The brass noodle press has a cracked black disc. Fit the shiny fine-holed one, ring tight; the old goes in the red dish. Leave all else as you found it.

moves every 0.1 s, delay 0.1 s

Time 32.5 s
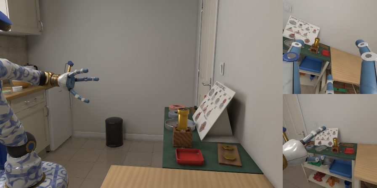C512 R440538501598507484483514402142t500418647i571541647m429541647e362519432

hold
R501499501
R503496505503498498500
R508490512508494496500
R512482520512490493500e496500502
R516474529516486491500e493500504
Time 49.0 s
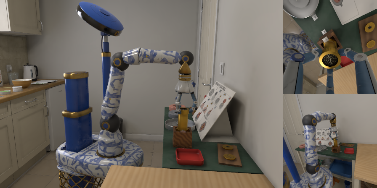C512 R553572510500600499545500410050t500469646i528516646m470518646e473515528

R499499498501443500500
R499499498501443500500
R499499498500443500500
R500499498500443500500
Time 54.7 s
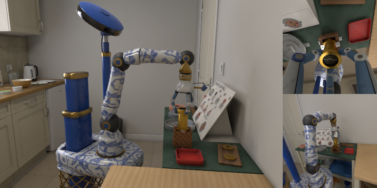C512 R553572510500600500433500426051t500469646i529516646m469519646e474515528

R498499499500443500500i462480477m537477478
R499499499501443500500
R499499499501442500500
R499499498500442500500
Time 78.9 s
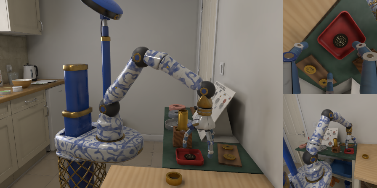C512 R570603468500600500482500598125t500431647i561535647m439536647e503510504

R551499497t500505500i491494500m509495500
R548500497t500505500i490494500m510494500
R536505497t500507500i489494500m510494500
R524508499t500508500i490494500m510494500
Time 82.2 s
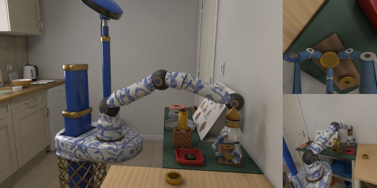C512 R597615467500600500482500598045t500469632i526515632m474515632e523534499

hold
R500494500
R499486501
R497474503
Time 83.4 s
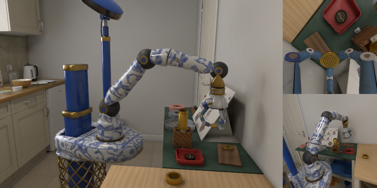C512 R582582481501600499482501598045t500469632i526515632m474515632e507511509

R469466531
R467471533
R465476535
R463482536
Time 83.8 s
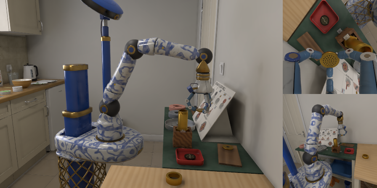C512 R570570493501600499482501598045t500469632i526515632m474515632e492500517

R464487535
R471492529
R479496521
R488499511
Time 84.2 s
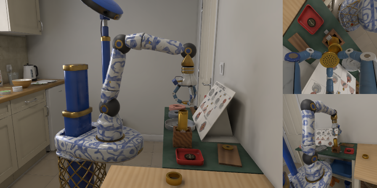C512 R555563508501600499482501598045t500469632i526515632m474515632e476493526

hold
R500500500
hold
R500501500t500503499i495496497m505496497
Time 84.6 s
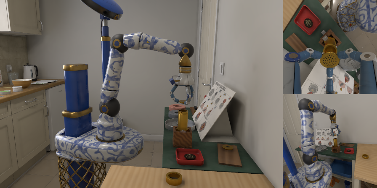C512 R553563509500600500482500598045t500469632i526515632m474515632e473492527

R499510501
R499520501
R499522501
R500519500500501500500
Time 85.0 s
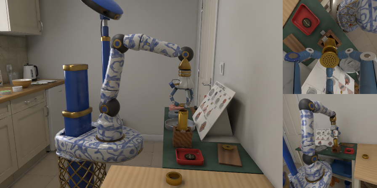C512 R553569510500600500482500598045t500469632i526514632m474514632e474493527

R500514500
R500511500500500500500
hold
hold
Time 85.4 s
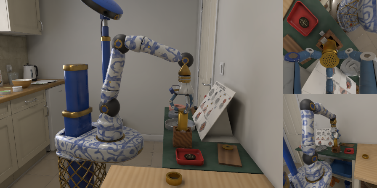C512 R553575510500600500482500598044t500469632i526514632m474514632e475493526

hold
Rt500504499i495497499m505498499
Rt500498505i500500504m500500504
Rt500485512i516510514m484510514
R500501500t500465515i534521516m466521516
Rt500456509i540525509m460524509
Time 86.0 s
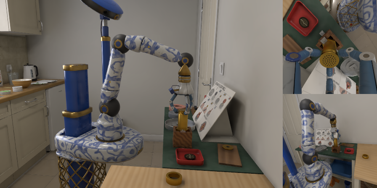C512 R553575510500600500482500598064t500459642i535519642m465519642e475493526

hold
Rt500483498i514508497m486509497
Rt500494498
Rt500497499i502501499
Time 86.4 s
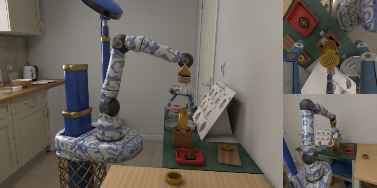C512 R553575510500600500482500598142t500420647i570540647m431540647e475493526

R500498499t500504500i498499500m502498500
R499488499500501500500t500511500i493496500m508495500
R499476497t500512500i490494500m511494500
R497468489500502500500t500510500i490495500m510494500
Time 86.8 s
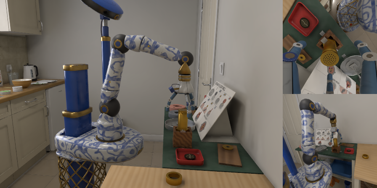C512 R553572509500600500483500598133t500427647i565538647m436537647e474493526

R494466478500503500500t500506500i491495500m510494500
R491472466500503500500t500505500i491495500m510494500
R488483457500504500500t500505500i491494500m510494500
R487498452500504500500t500506500i491494500m510494500
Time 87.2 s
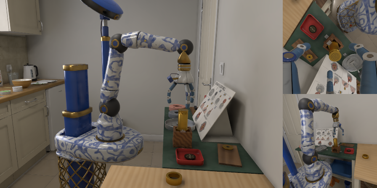C512 R550559499501600500487500599108t500436647i554531647m448530647e472492526

R486510451500504500500t500507500i490494500m510494500
R487519453500503501500t500508500i490495500m510494500
R488524455500503501500t500508500i491495500m504498500
R488527456499504500500t500508500i496498500m504498500
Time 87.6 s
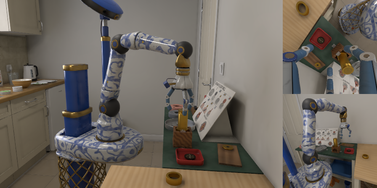C512 R544564478500600501492499600085t500445647i542524647m460523647e474493521

R488528456499504499500t500508500i496498500
R488528457499504500500t500509500
R488528457499504500500t500502499i494497499m505497499
R488527457499504500500t500501500i499499500m501499500
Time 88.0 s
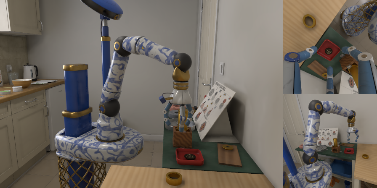C512 R540576460500600501498499600073t500455647i538522647m462522647e479496514

R487528456499504500500t500502500e515511478
R488528456499504500500t500503500
R489528457499504499500
R489530459499504499500
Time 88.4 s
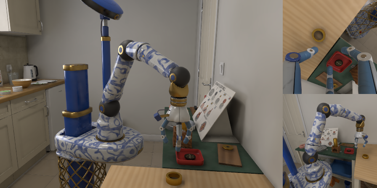C512 R535586443500600501502499600070t500456647i537521647m463521647e486501504

R491531465499503500500
R494529477499502500500
R497523487499502500500
R499513495
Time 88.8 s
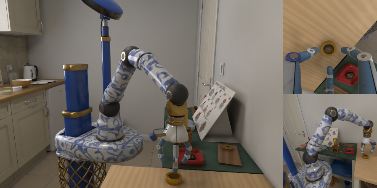C512 R531600428500600501507499600069t500457647i537521647m463521647e490508493

R500505499
hold
hold
hold
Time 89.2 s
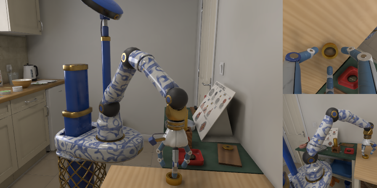C512 R531603427500600500508500600069t500457647i537521647m463521647e491509491

hold
R501510501t500501500m501500500
R501521501
R501523500
R500520500t500503500i497498500m502499500
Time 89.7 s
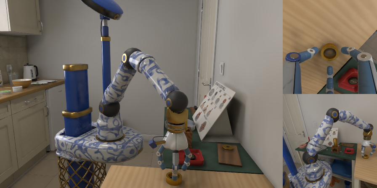C512 R531607428500600500508500600069t500457647i537521647m464521647e492510490

R500513500t500505500i495497500m504497500
R500506500t500505500m504497500
Rt500505500i495497500m505497500
R500500500t500505500i495497500m505498500
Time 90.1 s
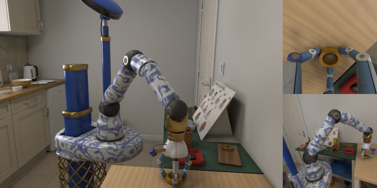C512 R531613428500600500508500600061t500462647i533519647m467519647e493512489

Rt500505500i495497500m505498500
Rt500505500i499500500m500500499
R500498500t500505499i493496498m507496498
R500489501500499500500t500509497i486492495m514492496
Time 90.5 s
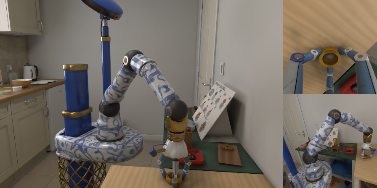C512 R531613428500600500508500600055t500466647i531518647m468518647e493512489

R501478503500497500500t500513495i481489492m519489493
R503466511500494499500
R506459520500491500500i482490493
R508460530500490500500
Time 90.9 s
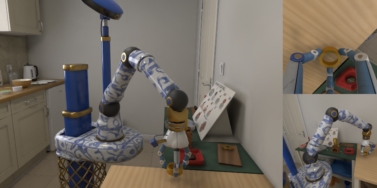C512 R532605429500600500504500600052t500467646i529517646m470517646e490508492

R510465538500489500500
R511469541501489500500
R511469542501490501500
R512469542501490501500
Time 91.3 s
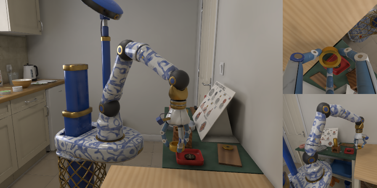C512 R536589444501600499488501599052t500467646i529517646m470517646e485501503

R512469543501489500500
R512469544501489500500
R512471544501489500500
R513474545501489501500
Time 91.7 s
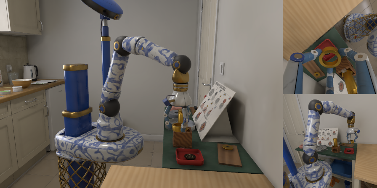C512 R540576462501600499473501596052t500467646i529517646m470517646e479496514

R513476547501490501500
R513478548500490500500
R513481548500489500500
R514484549501489500500
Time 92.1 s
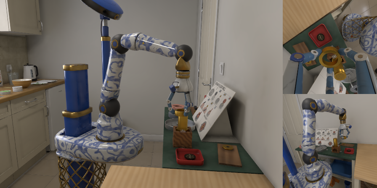C512 R546566481500600499459501591052t500467646i529517646m470517646e474493521

R514487549501490500500
R512493544501491500500
R510500538501492500500
R507509525501493500500
